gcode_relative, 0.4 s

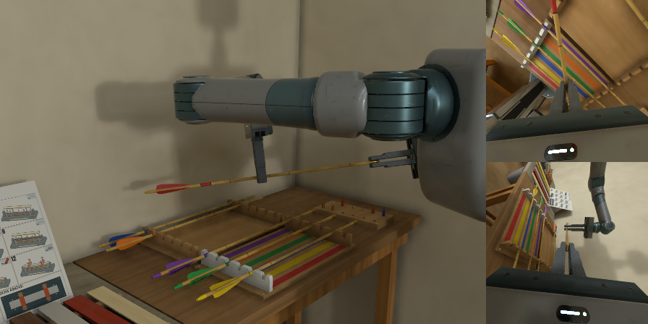R 541 -96 247, 24 97 -10, 37 0 93, 9. L 621 227 209, -23 -4 -97, 94 -26 -22, 7. Base. Camera -620 803 581, 90 -38 -23, -39 -92 0

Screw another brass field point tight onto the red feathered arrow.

T1 G91 G1 X-0.3 Y0.9 Z0.0 A12.4 B46.9 C0.1 S0.0
T2 G91 G1 X0.6 Y0.0 Z-0.3 A-3.5 B-12.4 C1.8 S0.5
